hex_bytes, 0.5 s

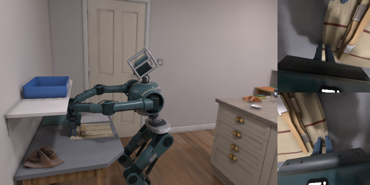R -487 652 1398, 0 100 -2, -96 -1 -28, 12. L -456 652 1279, 0 100 0, 96 0 28, 11. Base. Camera 1426, 1 24 97, 100 -4 0

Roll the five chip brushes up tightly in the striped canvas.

7FD7CB7F27FE807815FAD8008318007EE7FB803FD0800800800
